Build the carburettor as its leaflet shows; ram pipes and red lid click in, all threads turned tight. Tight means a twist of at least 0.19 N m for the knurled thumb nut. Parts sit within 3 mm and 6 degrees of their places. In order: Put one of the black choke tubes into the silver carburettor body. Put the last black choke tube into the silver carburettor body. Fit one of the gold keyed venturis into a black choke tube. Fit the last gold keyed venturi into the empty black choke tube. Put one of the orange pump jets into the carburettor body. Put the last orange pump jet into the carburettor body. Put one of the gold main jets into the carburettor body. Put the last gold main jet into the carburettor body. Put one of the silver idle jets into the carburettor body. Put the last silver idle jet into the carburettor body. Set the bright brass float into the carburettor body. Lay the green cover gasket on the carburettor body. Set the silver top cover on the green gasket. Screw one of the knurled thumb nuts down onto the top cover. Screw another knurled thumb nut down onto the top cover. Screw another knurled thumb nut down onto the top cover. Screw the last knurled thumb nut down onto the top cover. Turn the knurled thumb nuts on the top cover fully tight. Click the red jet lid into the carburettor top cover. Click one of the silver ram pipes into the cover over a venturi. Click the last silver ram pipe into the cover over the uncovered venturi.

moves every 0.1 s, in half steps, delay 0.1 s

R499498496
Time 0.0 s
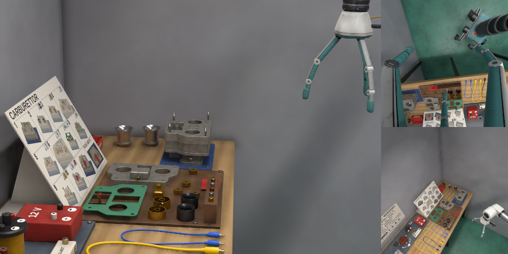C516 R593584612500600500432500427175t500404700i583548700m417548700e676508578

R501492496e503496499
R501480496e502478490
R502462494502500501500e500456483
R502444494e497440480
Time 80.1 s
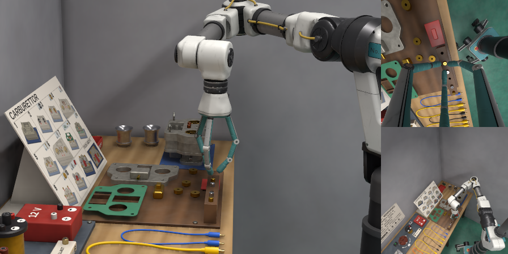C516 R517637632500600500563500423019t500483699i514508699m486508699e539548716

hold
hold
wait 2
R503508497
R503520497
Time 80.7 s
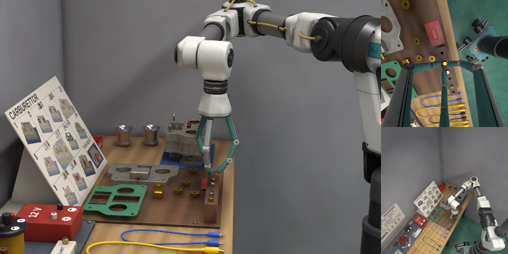C516 R517637632500600500563500423019t500483699i514508699m486508699e539549716

R506530496
R506528496t500501500i498499500m502499500
R504520495t500503500i496498500m504498500
R503510497
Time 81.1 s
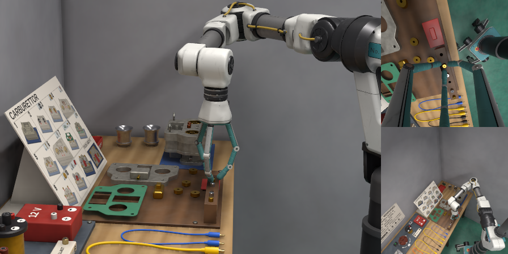C516 R517642632500600500563500423016t500485699i512507699m488507699e538553716

Rt500503500i496498500m504498500
Rt500503500i496498500m504498500
Ri496498500m504498500
Rt500503501i501500500m499500500
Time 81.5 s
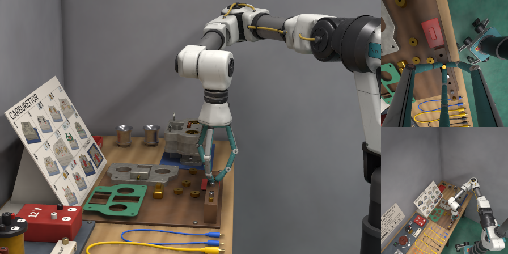C516 R517643632500600500563500423009t500488699i509505700m491505700e538552716

Rt500503499i494496498m506497498
R501496496t500508497i488493495m512493495
R501478496t500512495i482489492m518489492
R501456496i483490492m517490492
R501434496
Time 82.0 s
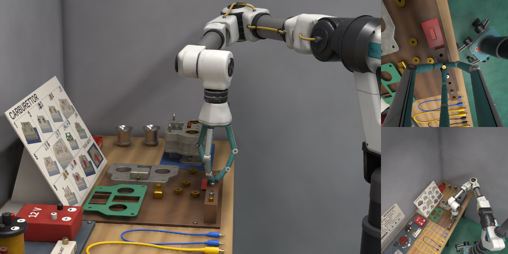C516 R517641632500600500563500423006t500489699i508505699m492505699e538550716

R503424497
R500432511i484491493m517491493
R498444529
R496456563
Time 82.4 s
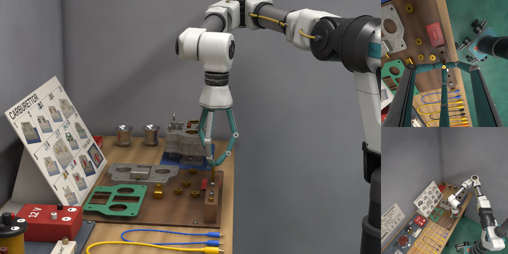C516 R517629633500600500564500423006t500489699i508504699m492504699e542533716

R494462592
R490464615
R490464626500502500500
R489464630500502500500
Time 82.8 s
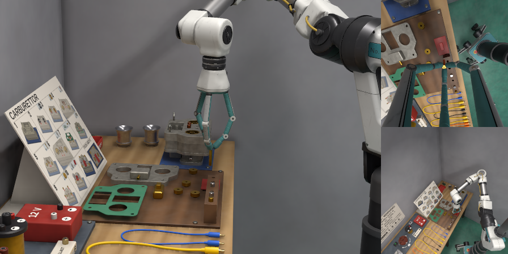C516 R515623649500600500563500423006t500489699i508504699m492505699e562510717

R489464630
R491464629500502500500
R491464629
R491464629502502501500
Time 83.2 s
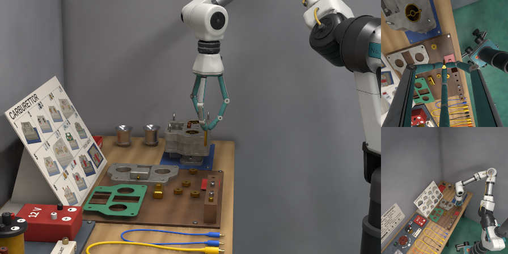C516 R513617673500600499562499422006t500489699i508504699m492505699e581503718

R490466626e561506507
R491472612
R492482597
R492498593503502499500
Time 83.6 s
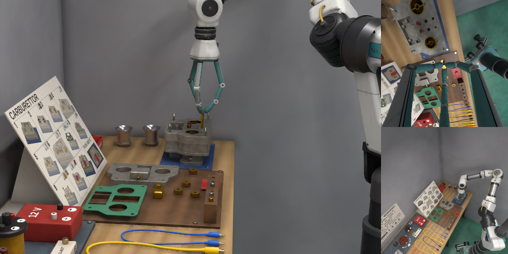C516 R511612694500600499562500421006t500489699i508504699m492505699e591504719

R490512598
R489522605
R491524605
R492526585
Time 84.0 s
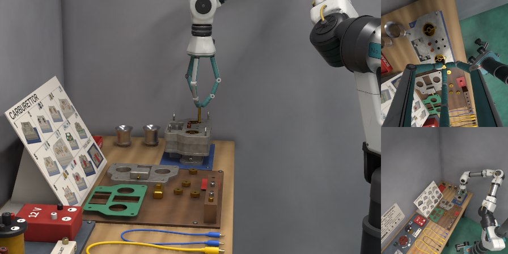C516 R509614712500600500561499421006t500489699i508504699m492505699e592507720

R496526558
R499518527
hold
hold
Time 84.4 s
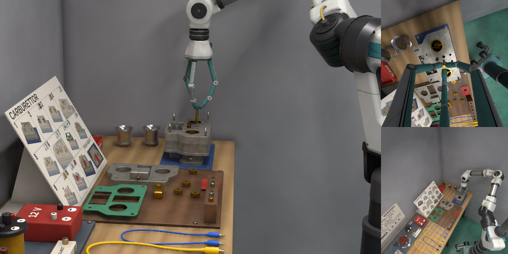C516 R508618722500600500561500421006t500489699i508504699m492505699e591509722

hold
hold
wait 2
R499496497
R498496499
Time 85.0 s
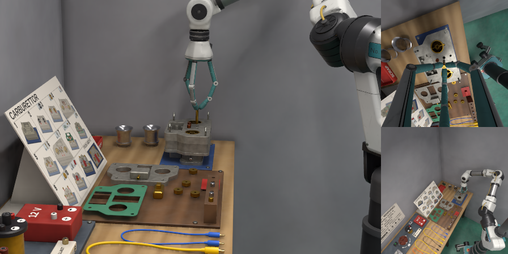C516 R508618722500600500561500421006t500489699i508504699m492505699e591509722

Re495516509
Ri483492493m516492493
hold
hold
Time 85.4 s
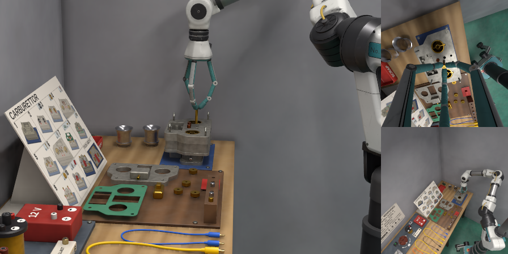C516 R508618723500600500561500421006t500490699i507505699m492505699e591510722

hold
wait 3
R505500504
R507502509
R507502509
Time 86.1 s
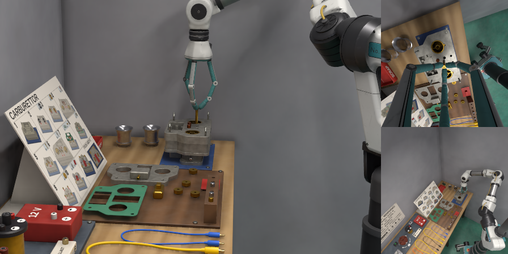C516 R508619723500600500561500421006t500490698i507505699m492505699e592510722

R505504504
R502510501
R501518498
R501516498
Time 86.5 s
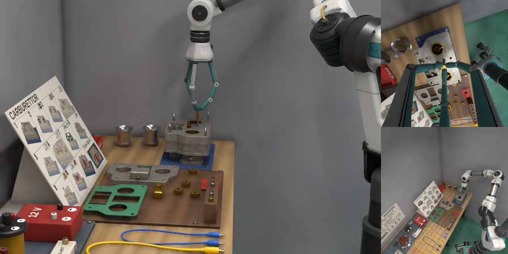C516 R509621724500600500561500421006t500490698i507505699m492505699e592511723

hold
hold
hold
R501510496
R501522498
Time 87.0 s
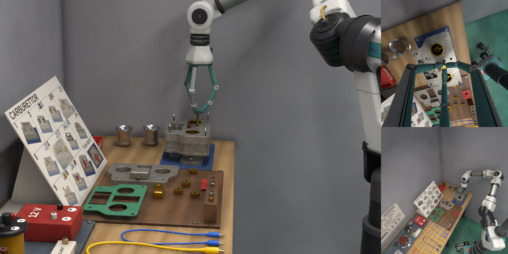C516 R509622724500600500561500421006t500490698i507505699m492505699e591512723

R501534498
R501538498
R501540498
R501534496t500508497i488493495m513494495
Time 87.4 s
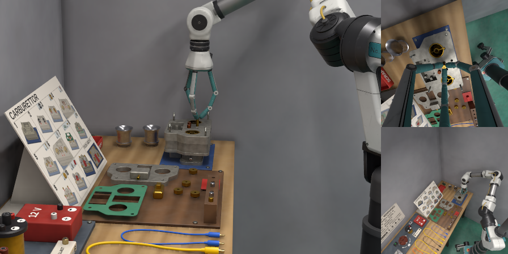C516 R509628724500600500561500421006t500490698i507505699m492505699e589514724

R501522498t500503499i496498499m504498499
Rt500499500i501500500m499500500
Rt500499500i501501500m499501500
Rt500498500i501501500m498501500
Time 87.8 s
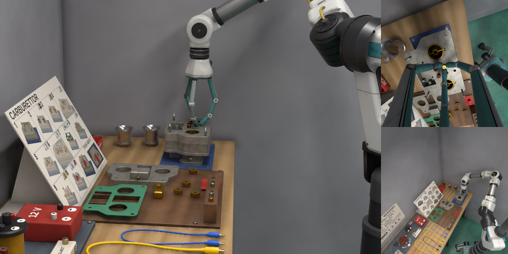C516 R509632724500600500561500421009t500488699i509505699m490505699e587515724

Ri501501500
Rt500499500
Ri501501500
Rt500501500i501501500m499501500
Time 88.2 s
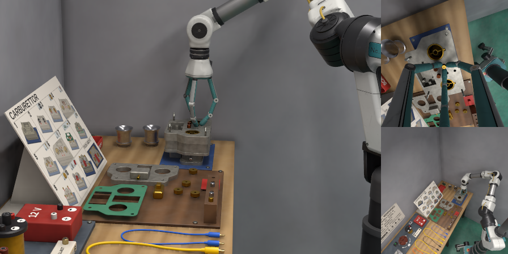C516 R509632724500600500561500421011t500487699i509506699m490506699e587515724

hold
R501498496
hold
R501496496t500499500i502501500m498501500
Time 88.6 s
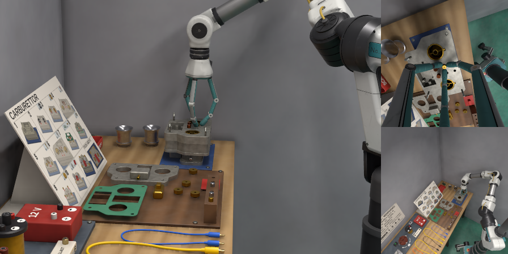C516 R509632724500600500561500421012t500487699i510507699m489506699e588515724

R501482492m497501500
R502466484t500499500m498501500
R502458458m499500500
R505462429t500499500i502501500e502490494
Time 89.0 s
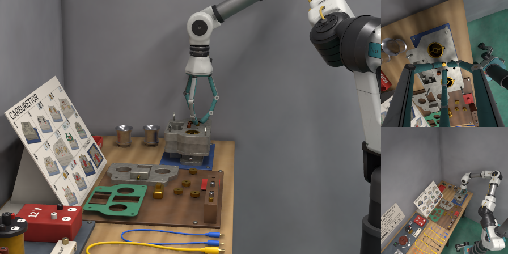C516 R509628722500600500561500421016t500486699i512508699m487507699e589512723

R505470400498498499500t500498500m499501500
R505476381498496499500
R507484370
R506490366500496500500i501500500
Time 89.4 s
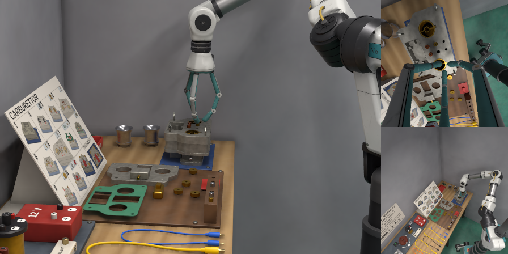C516 R510624703500600500562500422019t500484699i513509699m486508699e587509721

R506500366
R506506368500496500500e442512500
R506510368498496499500e433522503
R506512368e425532502
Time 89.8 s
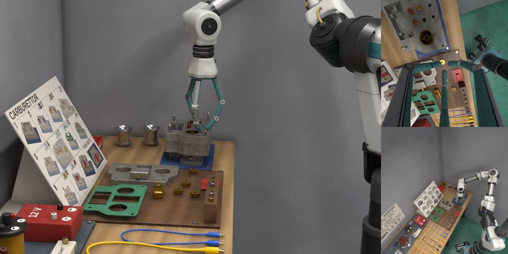C516 R510625680500600501564500423020t500484699i514509699m486508699e577509720

R508512367498496499500e416542501
R508514367
R508512367499496502500
R508512369
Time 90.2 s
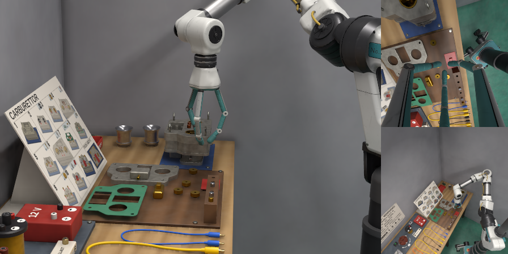C516 R511627657500600500566500425020t500484699i514508699m486508699e561518720

R508512369500496500500
R508514369498496499500
R507514377
R506512385e405712444
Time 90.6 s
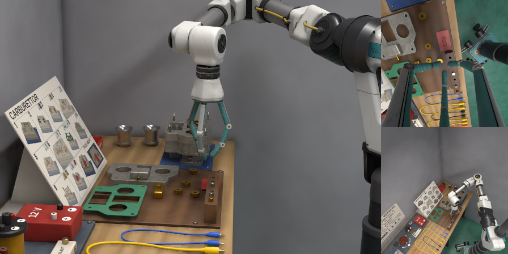C516 R512630634500600500567500426020t500484699i514508699m486508699e541547717

R508510386500498500500e411698418
R507508377e409666388
R510510374502496501500e414620381
R510510380499496502500e426570388
